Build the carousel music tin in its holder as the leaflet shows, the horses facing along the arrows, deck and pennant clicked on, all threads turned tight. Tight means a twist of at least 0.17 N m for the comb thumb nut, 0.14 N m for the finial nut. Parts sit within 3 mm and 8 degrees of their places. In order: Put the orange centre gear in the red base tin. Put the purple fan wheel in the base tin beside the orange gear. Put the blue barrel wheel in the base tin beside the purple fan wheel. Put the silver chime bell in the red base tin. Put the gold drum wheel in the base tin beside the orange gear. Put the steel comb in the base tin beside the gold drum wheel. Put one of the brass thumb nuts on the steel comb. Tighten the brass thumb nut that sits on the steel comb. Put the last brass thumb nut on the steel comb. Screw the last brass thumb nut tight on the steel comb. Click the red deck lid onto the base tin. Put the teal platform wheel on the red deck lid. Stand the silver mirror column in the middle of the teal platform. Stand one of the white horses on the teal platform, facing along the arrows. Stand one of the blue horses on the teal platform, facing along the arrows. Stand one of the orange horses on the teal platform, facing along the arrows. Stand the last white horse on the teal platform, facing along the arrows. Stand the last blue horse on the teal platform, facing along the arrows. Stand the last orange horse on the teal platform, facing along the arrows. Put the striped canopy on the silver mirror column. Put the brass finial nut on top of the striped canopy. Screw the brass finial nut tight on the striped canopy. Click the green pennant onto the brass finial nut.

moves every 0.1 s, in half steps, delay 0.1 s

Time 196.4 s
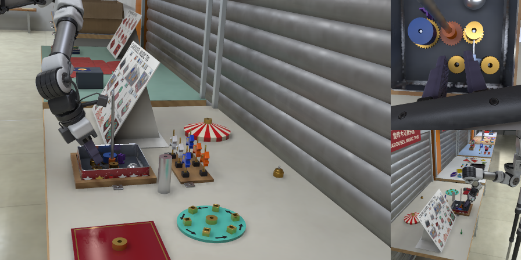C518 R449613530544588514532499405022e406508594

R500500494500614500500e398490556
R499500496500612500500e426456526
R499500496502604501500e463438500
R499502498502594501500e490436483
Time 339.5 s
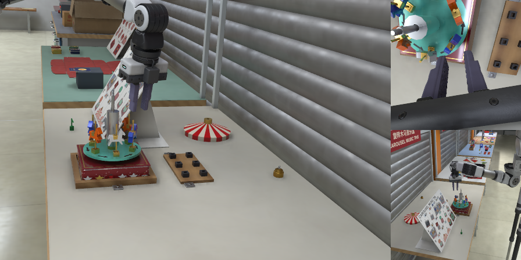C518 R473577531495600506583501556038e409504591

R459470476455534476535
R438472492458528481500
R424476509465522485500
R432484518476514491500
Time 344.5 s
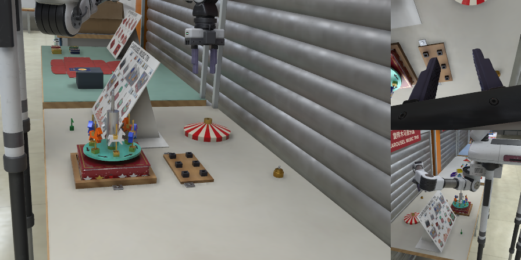C518 R516567599504599491592500538046e442505663

R528590560542488519500
R528588559544488519500
R529586557544486521500
R526582554542486521500
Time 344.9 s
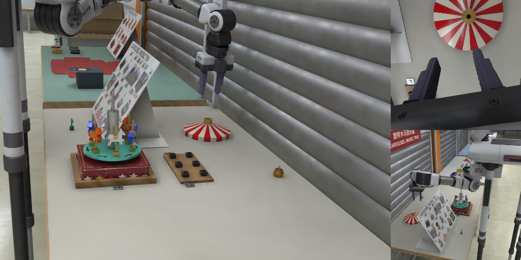C518 R522585611490598520589500545046e456504655

R523574549538486520500
R516556536530490517500
R512536522519492512500
R505518510511496505500
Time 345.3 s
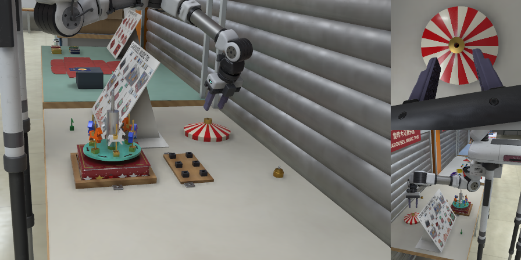C518 R526599619475588541585500553046e471510645

hold
hold
hold
hold
R496504499498510499500
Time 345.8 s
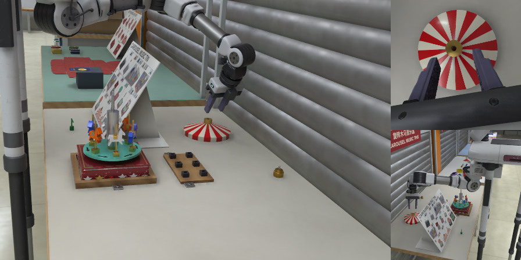C518 R526600620473586543584499554046e474512643

R493512502498520499500
R488524507500528500500
R486534512500528500500
R487542517500520500500
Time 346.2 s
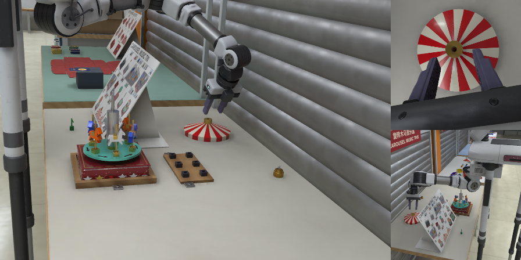C518 R525603621479587545590499544046e473511644

R490542520
R493532517500502500500
R495518509
R499506504
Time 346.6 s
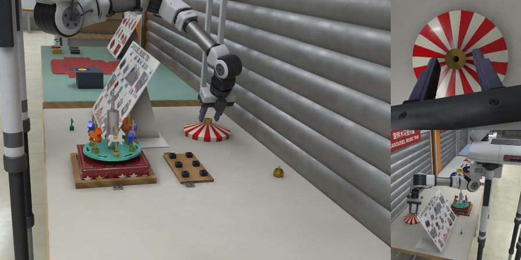C518 R523610624483586547593499536046e471514646

R499502502
hold
R500500500500500500460
R500500500500500500460
R500500500500500500460
hold
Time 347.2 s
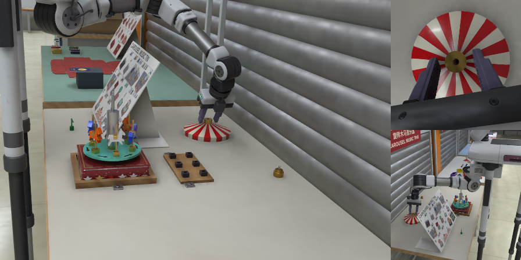C518 R523611625483586547593499536046e471515647

hold
R500500500500500500465
hold
hold
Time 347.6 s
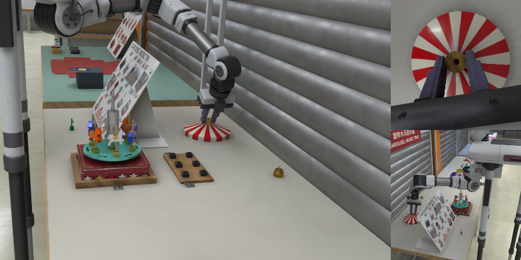C518 R523611625483586547593499536027e471515647

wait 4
R500492500
R500478500
R499454498500502500500
R498434493500504500500
R495414488500508500500
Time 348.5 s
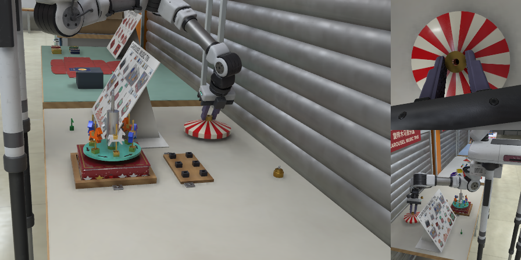C518 R523607625483586547594499535027e470512647

R494402486499510502500
R492396483499510502500
R494396479500512500500e473448500
R492396477502514501500e472470508
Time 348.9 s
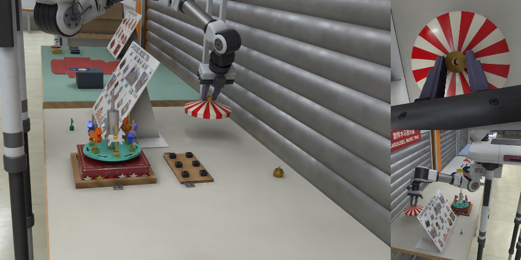C518 R522586621486587548596499529027e464497647

R492396479502514501500e475474507
R492398479499512502500
R492396477500512500500
R493396475500514500500e478466496
